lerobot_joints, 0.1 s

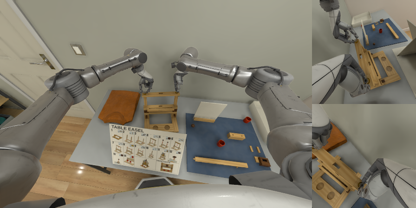R joints 62 48 -65 90 73 -77 52, 673 -209 276, -50 5 -87, 87 6 -49, 10, tips 15 31 135, 16 68 136, 7 47 80, -11 43 71. L joints 72 23 -65 66 91 -77 -27, 681 11 276, -21 29 -93, -9 95 31, 10, tips 16 -32 134, 16 -69 136, 7 -47 80, -11 -43 71. Torso joints 883. Base. Camera 133 -9 825, 61 -7 -79, -11 -99 0
{"right_j1.pos": 62.0, "right_j2.pos": 48.2, "right_j3.pos": -65.3, "right_j4.pos": 90.1, "right_j5.pos": 73.3, "right_j6.pos": -76.9, "right_j7.pos": 51.7, "right_grip.pos": 10, "right_thumb_x.pos": 15.4, "right_thumb_y.pos": 31.4, "right_thumb_z.pos": 134.6, "right_index_x.pos": 16.4, "right_index_y.pos": 68.3, "right_index_z.pos": 135.5, "right_middle_x.pos": 6.6, "right_middle_y.pos": 47.0, "right_middle_z.pos": 80.3, "right_ring_x.pos": -10.6, "right_ring_y.pos": 43.4, "right_ring_z.pos": 71.3, "left_j1.pos": 72.0, "left_j2.pos": 22.6, "left_j3.pos": -65.1, "left_j4.pos": 66.3, "left_j5.pos": 90.9, "left_j6.pos": -76.6, "left_j7.pos": -27.0, "left_grip.pos": 9, "left_thumb_x.pos": 15.5, "left_thumb_y.pos": -32.2, "left_thumb_z.pos": 134.4, "left_index_x.pos": 16.3, "left_index_y.pos": -69.4, "left_index_z.pos": 135.7, "left_middle_x.pos": 6.7, "left_middle_y.pos": -46.9, "left_middle_z.pos": 80.4, "left_ring_x.pos": -10.6, "left_ring_y.pos": -43.1, "left_ring_z.pos": 71.2, "t1.pos": 883.4, "forward.pos": 0.0, "left.pos": 0.0, "turn_left.pos": 0.0}

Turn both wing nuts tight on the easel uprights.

{"right_j1.pos": 62.0, "right_j2.pos": 46.7, "right_j3.pos": -65.4, "right_j4.pos": 91.0, "right_j5.pos": 69.0, "right_j6.pos": -85.8, "right_j7.pos": 83.7, "right_grip.pos": 8, "right_thumb_x.pos": 15.3, "right_thumb_y.pos": 32.5, "right_thumb_z.pos": 134.4, "right_index_x.pos": 15.9, "right_index_y.pos": 68.3, "right_index_z.pos": 135.5, "right_middle_x.pos": 6.2, "right_middle_y.pos": 47.1, "right_middle_z.pos": 79.8, "right_ring_x.pos": -10.6, "right_ring_y.pos": 43.4, "right_ring_z.pos": 71.4, "left_j1.pos": 73.2, "left_j2.pos": 18.7, "left_j3.pos": -62.4, "left_j4.pos": 58.6, "left_j5.pos": 96.3, "left_j6.pos": -85.0, "left_j7.pos": -61.0, "left_grip.pos": 8, "left_thumb_x.pos": 15.5, "left_thumb_y.pos": -32.5, "left_thumb_z.pos": 134.2, "left_index_x.pos": 16.0, "left_index_y.pos": -68.1, "left_index_z.pos": 135.4, "left_middle_x.pos": 6.6, "left_middle_y.pos": -47.3, "left_middle_z.pos": 80.3, "left_ring_x.pos": -10.7, "left_ring_y.pos": -43.1, "left_ring_z.pos": 71.3, "t1.pos": 883.3, "forward.pos": 0.0, "left.pos": 0.0, "turn_left.pos": 0.0}
